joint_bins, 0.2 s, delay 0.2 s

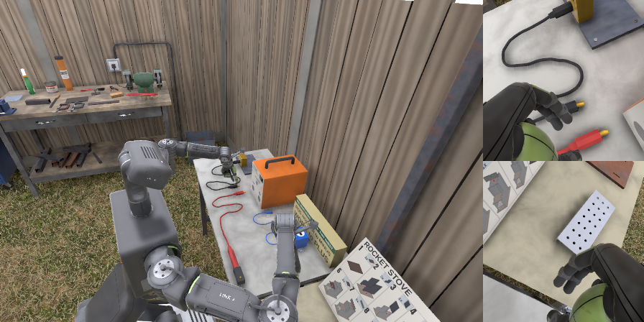R joints 99 54 -92 109 -92 106 -21, 452 -265 190, 17 36 -92, -21 -90 -39, 27, tips 14 25 124, 24 68 126, 6 67 125, -10 40 66, -22 39 59. L joints 86 60 -92 88 68 -77 121, 557 377 105, 23 -39 -89, -14 -92 37, 34, tips 15 -22 125, 24 -71 125, 6 -71 125, -10 -40 66, -22 -39 59. Torso joints 380. Base. Camera 11 -682 1047, 40 73 -56, 89 -46 3

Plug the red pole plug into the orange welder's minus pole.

128 129 128 129 128 128 127 72 128 128 128 128 128 128 128 128 128 128 128 128 128 128 128 128 128 128 129 128 127 129 89 128 128 128 128 128 128 128 128 128 128 128 128 128 128 128 128 127 129 128
